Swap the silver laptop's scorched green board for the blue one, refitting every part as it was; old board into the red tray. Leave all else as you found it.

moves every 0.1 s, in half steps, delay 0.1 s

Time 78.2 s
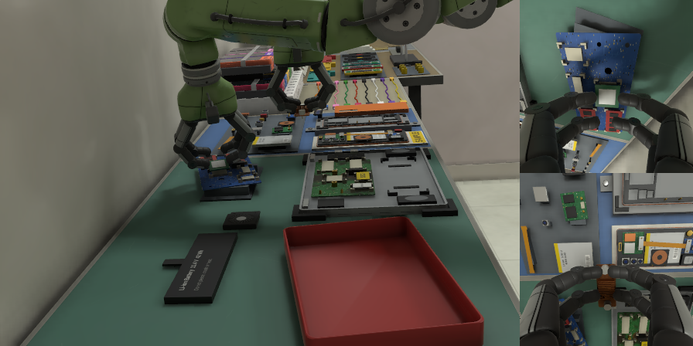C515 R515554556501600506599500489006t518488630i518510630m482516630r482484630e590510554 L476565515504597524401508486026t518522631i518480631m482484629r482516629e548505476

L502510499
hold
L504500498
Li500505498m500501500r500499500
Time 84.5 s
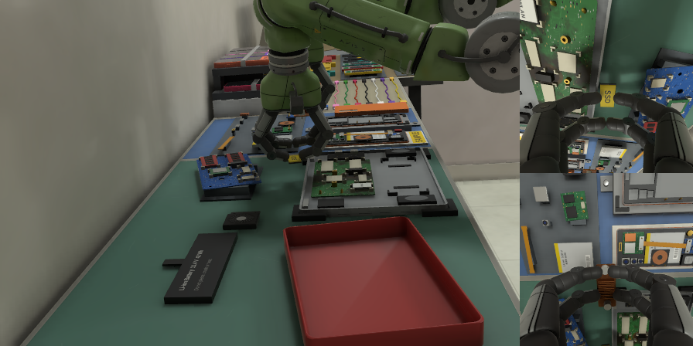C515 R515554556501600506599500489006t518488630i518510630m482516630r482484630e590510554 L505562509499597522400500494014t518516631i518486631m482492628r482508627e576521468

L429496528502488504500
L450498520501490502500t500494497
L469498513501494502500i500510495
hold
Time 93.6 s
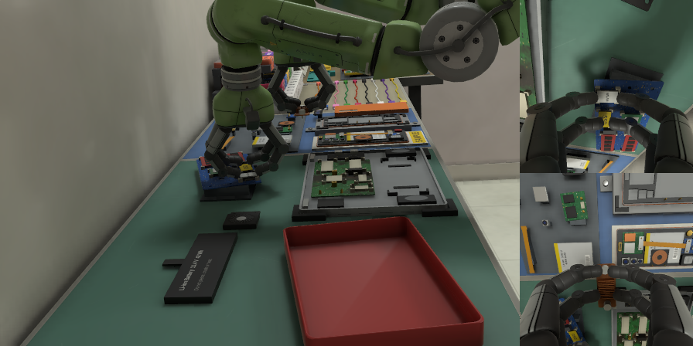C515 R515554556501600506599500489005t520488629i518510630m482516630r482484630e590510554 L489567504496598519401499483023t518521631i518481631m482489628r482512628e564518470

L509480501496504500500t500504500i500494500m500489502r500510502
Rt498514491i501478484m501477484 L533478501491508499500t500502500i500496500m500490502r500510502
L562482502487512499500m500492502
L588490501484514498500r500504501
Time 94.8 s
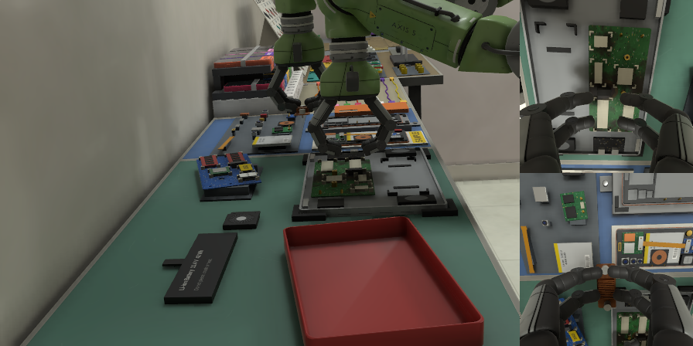C515 R515554556501600506599500489006t517488630i518510630m482516630r482484630e590509554 L532564504498600491401499510033t518524631i518476631m482476631r482523630e593521466

hold
hold
hold
L502506499t500497500i500503499m500502500r500498500
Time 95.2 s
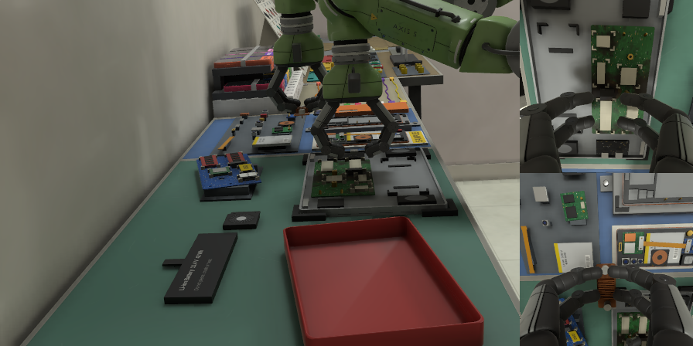C515 R515554556501600506599500489006t517488630i518510630m482516630r482484630e590509554 L532564505498599489401500511033t518524631i518476631m482476631r482523630e593521467

L502514499t500496499i500504498m500503499r500497499
L500520500t500498500i500502500m500502500r500499500
L500524500t500499499i500502499m500502499r500498499
L502522499t500501501i500500501m500500501r500500501
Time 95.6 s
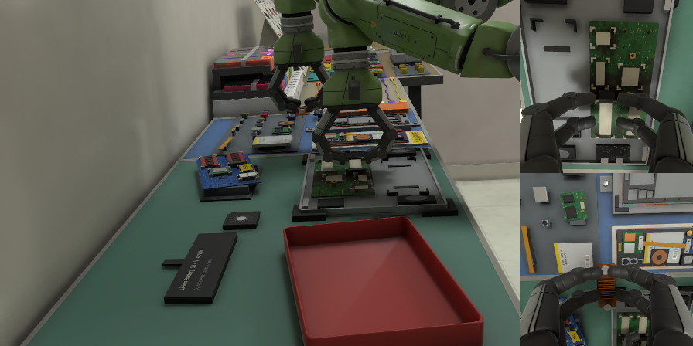C515 R515554556501600506599500489006t517488630i518510630m482516630r482484630e590509554 L532568505499599489401500511027t518521630i518478630m482478630r482521630e593522467

L502514499
hold
hold
L502502499
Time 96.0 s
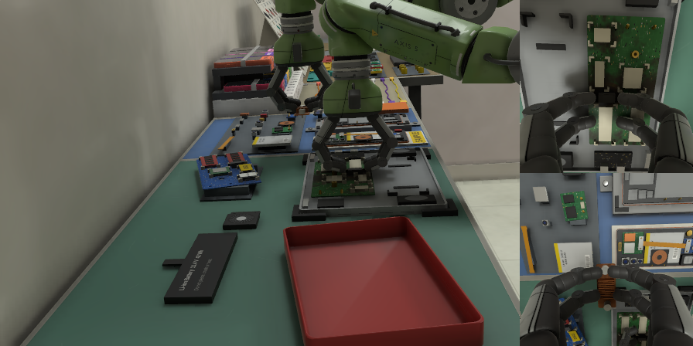C515 R515554556501600506599500489006t517488630i518510630m482516630r482484630e590509554 L532570505498599489401500511027t518522631i518478631m482479631r482522631e594524466

Lt500497500i500503500m500503500r500497500
Lt500495500i500505500m500505500r500495500
Li500505500m500505500r500495500
Lt500497500i500505500m500505500r500495500
Lt500502500i500501500m500505500r500495500
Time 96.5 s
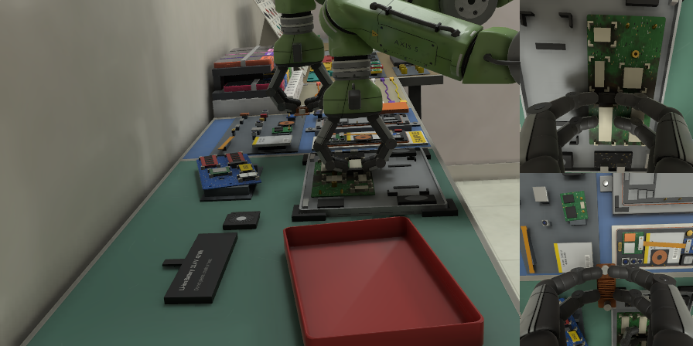C515 R515554556501600506599500489006t517488630i518510630m482516630r482484630e590510554 L532571505498599489401500511020t518518631i518482631m482482630r482518631e594524466

Lm500500501r500495500
Lt500501500i500502499m500501500r500499500
Lt500496498i500507497m500505497r500495497
Lm500506497r500495497
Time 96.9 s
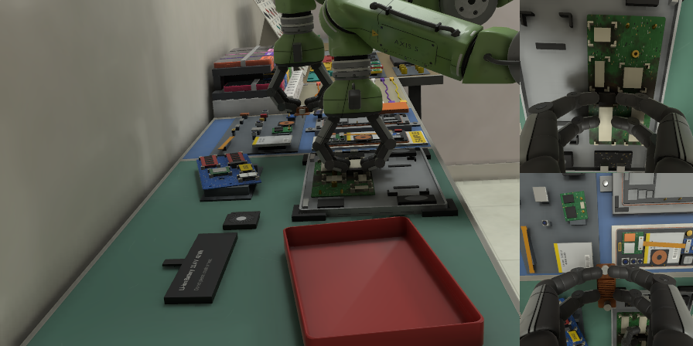C515 R515554556501600506599500489006t517488630i518510630m482516630r482484630e590509554 L532571505498599489401500511020t518519631i518483631m482484631r482515631e594524466

hold
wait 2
L502500499t500498500
L502498499
hold
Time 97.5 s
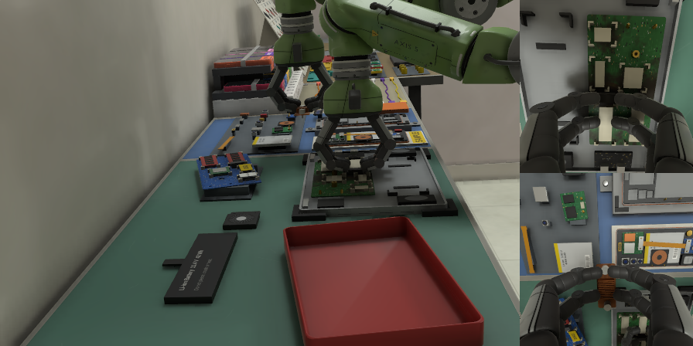C515 R515554556501600506599500489006t517488630i518510630m482516630r482484630e590509554 L532570505498599489401500511017t518517630i518484630m482485630r482515630e594524466

hold
L502498499t500497499i500506497m500506497r500493497
L502496499t500496498i500507496m500507496r500492496
Li500508496m500508496
Lt500495498i500509496m500509496r500491495
Lt500495497i500510495m500510495r500490494
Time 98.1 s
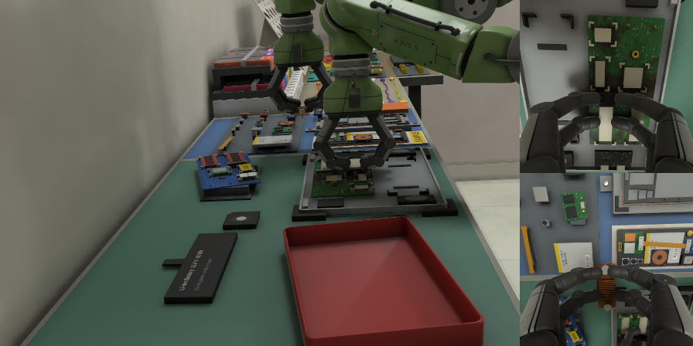C515 R515554556501600506599500489006t517488630i518510630m482516630r482484630e590509554 L532570505498599489401500511017t518517630i518484630m482485630r482515630e594523466

Lt500494497r500489494
Li500511494m500511494r500488493
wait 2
L502494499
L502484499
L501474497
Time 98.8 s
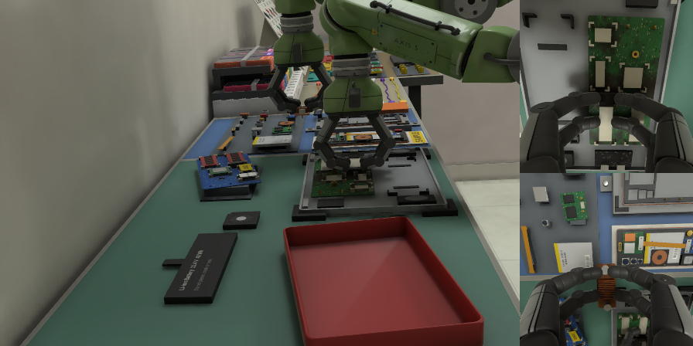C515 R515554556501600506599500489006t517488630i518510630m482516630r482484630e590509554 L532570505498599489401500511017t518517630i518485630m482485630r482515630e594523466

L499464494
L496456486500498500500t500493496i500512494m500512494r500487493
L488462462e499472492
L480474433500496500500
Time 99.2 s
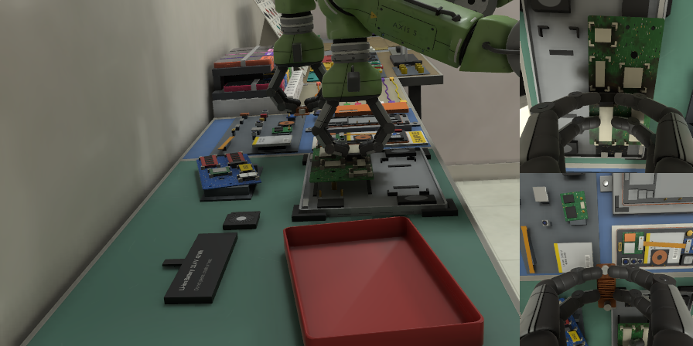C515 R515554556501600506599500489006t517488630i518510630m482516630r482484630e590509554 L532562503498599489401499510017t518517630i518485630m482485630r482515630e593520466

L469488409500494500500
L465496398
L464498391498496501500
L466500391498494501500
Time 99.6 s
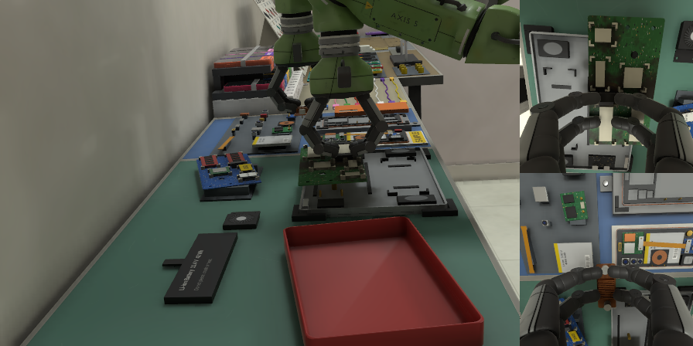C515 R515554556501600506599500489006t517488630i518510630m482516630r482484630e590509554 L526559486499600490400500507017t518517630i518485631m482485630r482515631e594517462

L470500391498494501500
Rt501514490i499478484m499477484r499524483 L476498388498494501500
L485498384498496501500
L494498385498496501500
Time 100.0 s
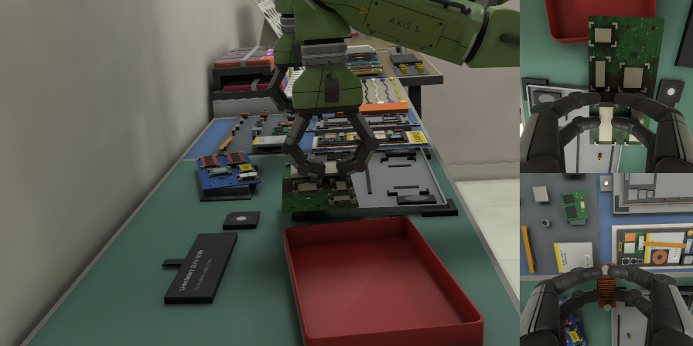C515 R515554556501600506599500489006t518488630i518510630m482516630r482484630e590509554 L519559462500600490400500503017t518517630i518485631m482485630r482515631e593517458

Ri499478484m499477484r499524483 L503498385498494501500
Ri499478484m499477484r499524483 L509500385498494501500
Ri499478484m499477484r499524483 L516500386496496502500
Ri499478484m499477484r499524483 L520500389496496502500
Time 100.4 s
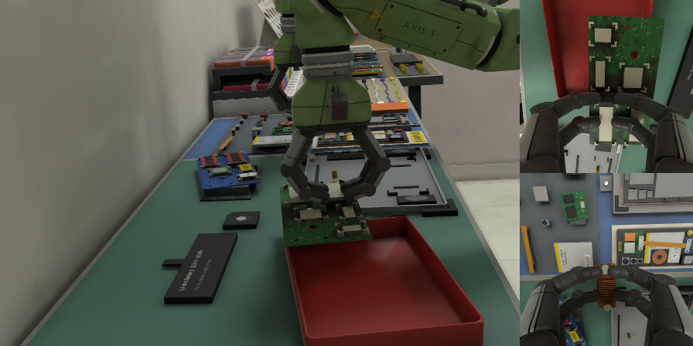C515 R515554556501600506599500489006t518488630i518510630m482516630r482483630e590509554 L519559437500600491400500499017t518517630i518485631m482485630r482515631e592516454

Ri499478484m499477484r499524483 L519504398498496501500
Ri499478484m499477484r499524483 L517508414498496501500
Ri499478484m499477484r499524483 L511514445498496501500
Ri499478484m499477484r499524483 L506518473
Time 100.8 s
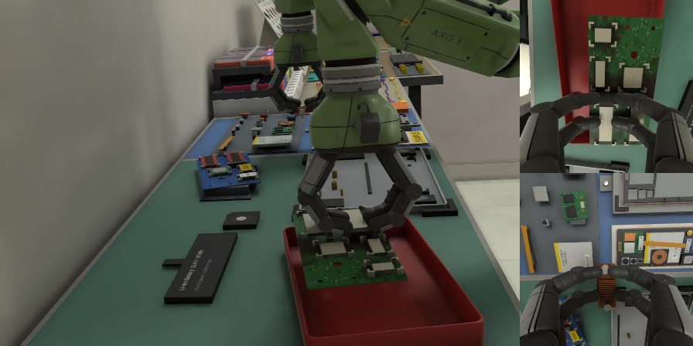C515 R515554556501600506599500489006t518488630i518510630m482516630r482483630e590509554 L522560415500600490400499496017t518517630i518485631m482485630r482515631e592516450

Ri499478484m499477484r499524483 L503512492
Ri499478484m499477484r499524483
Ri499478484m499477484r499524483 L503500501
Ri499478484m499477484r499524483
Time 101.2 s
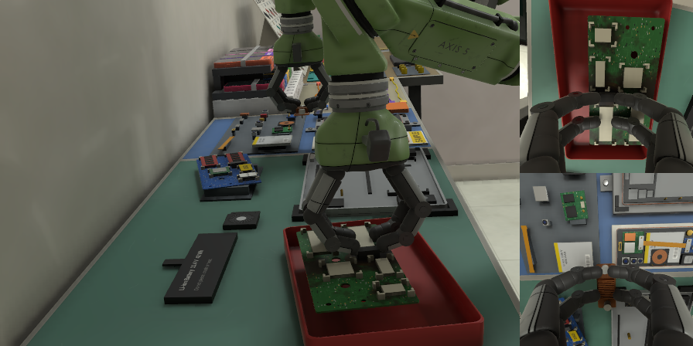C515 R515554556501600506599500489006t518488630i518510630m482516630r482483630e590509554 L523563412500599490400499495017t518517630i518485631m482485630r482515631e592517449

Ri499478484m499477484r499524483 L502500499
Ri499478484m499477484r499524483 L501506497498498501500
Ri499478484m499477484r499524483 L503518497
Ri499478484m499477484r499524483 L501528497499500503500
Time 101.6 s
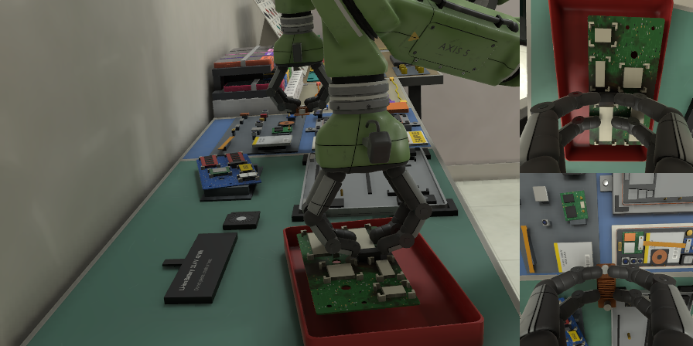C515 R515554556501600506599500489006t518488630i518510630m482516630r482483630e590509554 L523564411500599489400499495017t518517630i518485631m482485630r482515631e592518450

Ri499478485m499477484r499524483 L502534499
Ri499478485m499477484r499524483 L502528499
Ri499478484m499477484r499524483 L503518501
Ri499478484m499477484r499524483 L503508501
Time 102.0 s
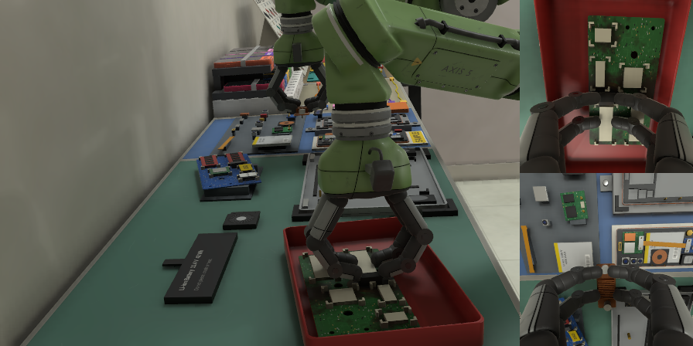C515 R515554556501600506599500489005t518488630i518509630m482516630r482483630e590509554 L523571411499599489400498494017t518517630i518485631m482485630r482515631e593520450

Ri499478484m499477484r499524483
Ri499478484m499477484r499524483
Ri499478484m499477484r499524483
Ri499478484m499477484r499524483 Lt500494497i500509496m500509496r500490495
Ri499478484m499477484r499524483 Lt500498499i500503499m500503499r500496498
Ri499478484m499477484r499524483 Lt500501500i500499500m500499500r500501500
Ri499478484m499477484r499524483 L503498501t500502500
Ri499478484m499477484r499524483 L503496501t500503500i500498500m500497500r500503500
Ri499478484m499477484r499524483 L500488500t500503500i500497500m500497500r500503500
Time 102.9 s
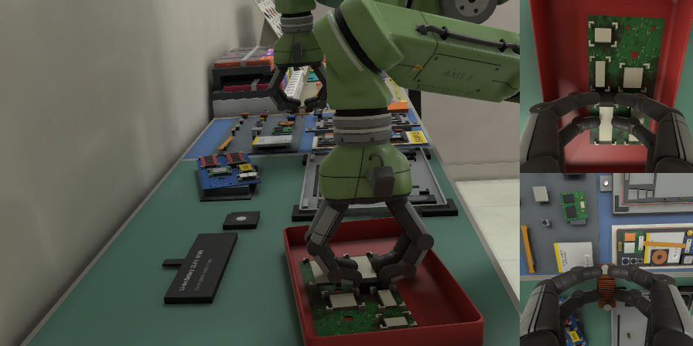C515 R515554556501600506599500489005t518488630i518509630m482516630r482483630e590509554 L523572411499599489400498495018t518518630i518484630m482485630r482515631e593521450

Ri499478484m499477484r499524484 L499476503t500505500i500493500m500493500r500507500
Ri499478484m499477484r499524484 L497462514r500507500
Ri499478484m499477484r499524483 L491456530502498499500m500495500r500505500
Ri499478484m499477484r499524483 L483466555
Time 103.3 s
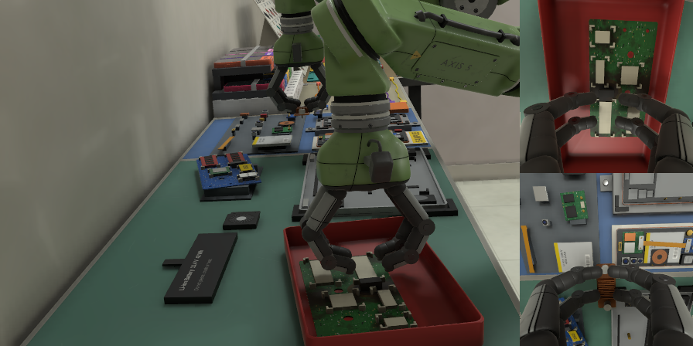C515 R515554556501600506599500489005t518488630i518509630m482516630r482483630e590509554 L523567412499599489400498495029t518523630i518479630m482479630r482521631e593519450

Ri499478484m499477484r499524483 L474484581504498498500i500499500
Ri499478484m499477484r499524484 L469494594504498500500
Ri499478484m499477484r499524484 L467496599503498501500
Ri499478484m499477484r499524484 L466498602503498501500
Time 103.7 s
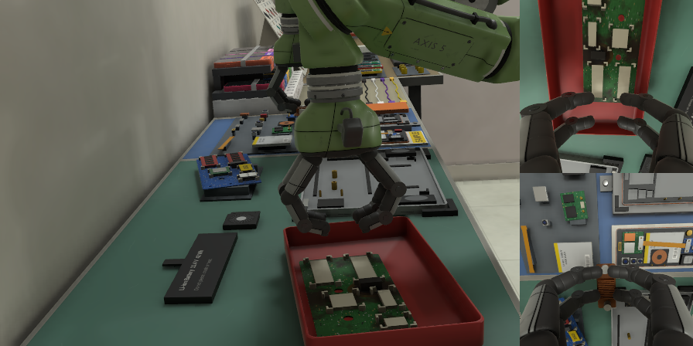C515 R515554556501600506599500489005t518488630i518509630m482516630r482483630e590509554 L517563428499600490400499493032t518524630i518477631m482476630r482523631e590518452

Ri499478484m499477484r499524483 L466498602504498500500
Ri499478484m499477484r499524483 L467498601504496500500
Ri499478484m499477484r499524484 L467498599
Ri499478484m499477484r499524484 L467498601504498500500
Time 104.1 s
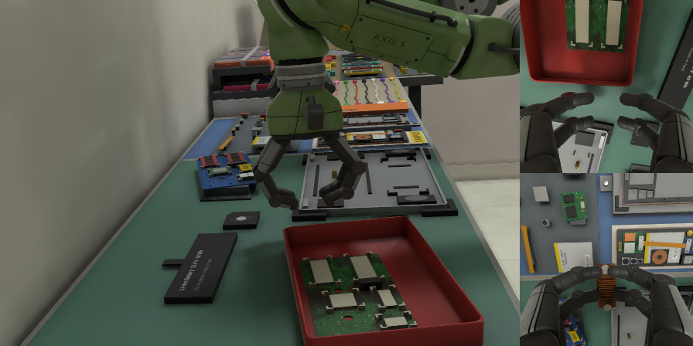C515 R515554556501600506599500489005t518488630i518509630m482516630r482483630e590509554 L510563450500600492400499491032t518524630i518477631m482476630r482523631e585518456

Ri499478484m499477484r499524484 L467498601505498502500
Ri499478484m499477484r499524484 L467498599505498502500
Ri499478484m499477484r499524484 L467498599504498500500
Ri499478484m499477484r499524484 L467498599504498500500
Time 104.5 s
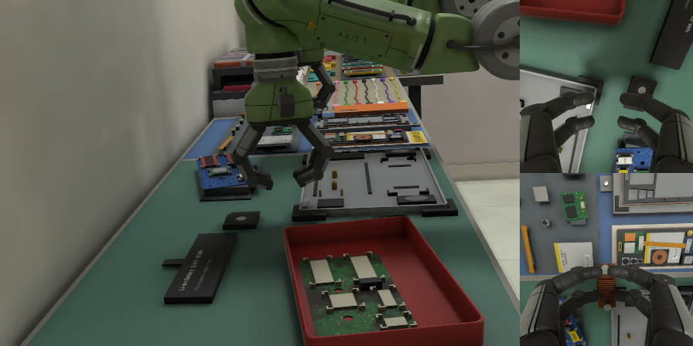C515 R515554556501600506599500489005t518488630i518509630m482516630r482483630e590509554 L502563471500600494401499489032t518524630i518477631m482476630r482523631e576517462

Ri499478484m499477485r499524484 L467498599504498500500
Ri499478484m499477485r499524484 L467496599504498500500
Ri499478484m499477484r499524484 L467496599503498503500
Ri499478484m499477484r499524484 L467496601503496503500
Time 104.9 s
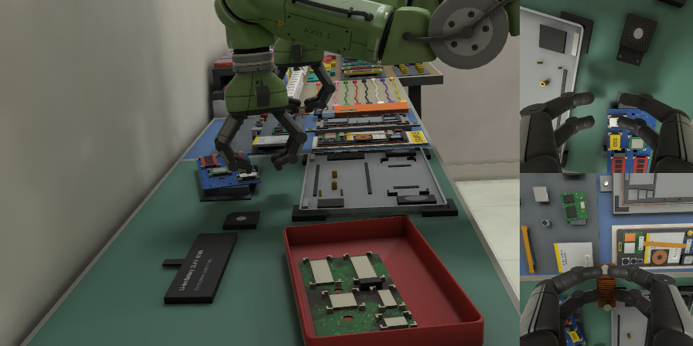C515 R515554556501600506599500489005t518488630i518509630m482516630r482483630e590509554 L494563493501600495401500487032t518524630i518477631m482476630r482523631e566513471

Ri499478484m499477485r499524484 L467498599505496502500
Ri499478484m499477485r499524484 L469496590
Ri499478484m499477485r499524484 L473496575
Ri499478484m499477485r499524484 L483498551503500501500
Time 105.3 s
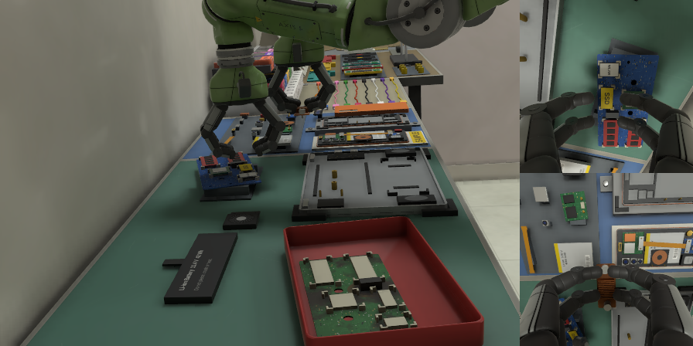C515 R515554556501600506599500489005t518488630i518509630m482516630r482483630e590509554 L487562515500600497401500485032t518524630i518477631m482476630r482523631e556506482

Ri499478484m499477485r499524484 L489498531
Ri499478484m499477485r499524484 L497498512503498501500
Ri499478483m499477484r499524483
Ri499478483m498477484r499524483 L500500496503500501500
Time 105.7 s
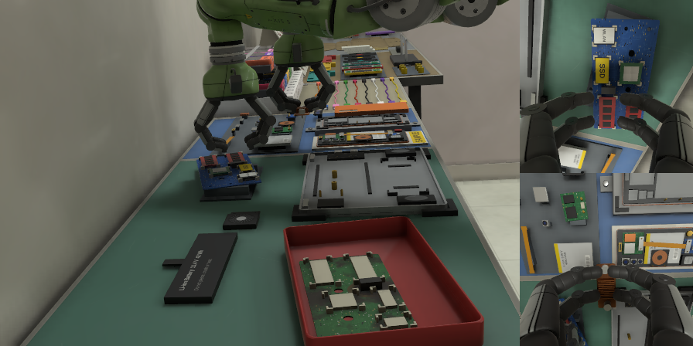C515 R515554556501600506599500489005t518488630i518509630m482516630r482483630e590509554 L484562523500600498401500485032t518524630i518477631m482476630r482523631e552502487

Ri499478484m498477485r499524484
Ri499478484m498477485r499524484 L501498497
Ri498478484m498477485r499524484 L502500499
Ri498478484m498477485r499524484 L501512497
